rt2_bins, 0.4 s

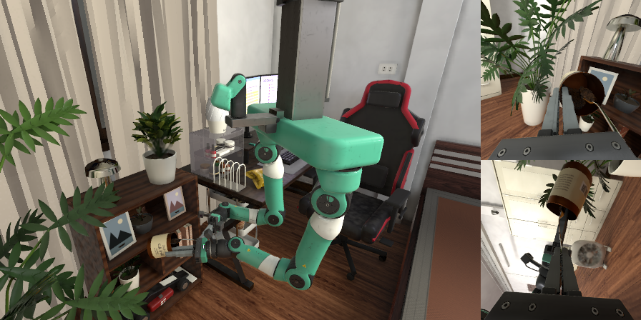R 306 -125 697, 63 77 4, 8 -1 -100, 2. L 429 -94 699, 94 -32 -8, -29 -92 25, 5. Base. Camera 456 708 1368, -32 -87 -37, -94 35 1

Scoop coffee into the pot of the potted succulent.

0 102 130 138 128 129 136 254 128 128 129 131 134 129 244 128 128 128
